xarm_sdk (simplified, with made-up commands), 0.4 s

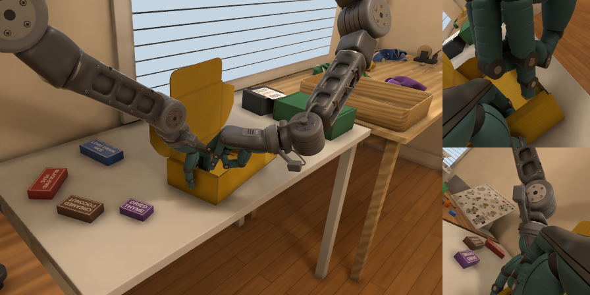R 23 115 845, 55 22 -81, 65 49 58, 0, tips 21 44 81, 17 47 124, 6 44 74, -10 40 66. L 76 120 777, -1 10 -99, -4 99 11, 4, tips 15 -36 124, 21 -56 124, 4 -55 122, -13 -55 121. Base. Camera -450 680 1271, 56 -69 -46, -77 -64 4
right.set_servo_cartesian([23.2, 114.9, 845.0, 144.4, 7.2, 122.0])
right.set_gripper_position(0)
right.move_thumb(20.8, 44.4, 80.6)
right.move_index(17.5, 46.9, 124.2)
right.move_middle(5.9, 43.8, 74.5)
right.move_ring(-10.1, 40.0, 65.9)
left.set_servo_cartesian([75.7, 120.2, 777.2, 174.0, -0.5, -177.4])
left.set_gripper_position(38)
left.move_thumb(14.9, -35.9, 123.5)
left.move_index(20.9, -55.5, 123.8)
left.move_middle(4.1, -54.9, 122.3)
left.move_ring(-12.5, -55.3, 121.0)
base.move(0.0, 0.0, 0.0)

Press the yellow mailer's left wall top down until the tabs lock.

right.set_servo_cartesian([24.0, 114.0, 832.8, 144.7, 7.2, 122.0])
right.move_thumb(20.8, 44.6, 80.7)
right.move_index(17.3, 47.5, 125.1)
right.move_middle(6.0, 43.7, 74.4)
right.move_ring(-10.2, 40.0, 65.8)
left.set_servo_cartesian([76.1, 121.7, 773.9, 173.9, -0.4, -177.4])
left.set_gripper_position(5)
left.move_thumb(14.1, -49.4, 119.1)
left.move_index(20.5, -49.6, 121.8)
left.move_middle(4.3, -50.6, 120.5)
left.move_ring(-12.5, -53.3, 120.0)
base.move(0.0, -0.1, 0.0)
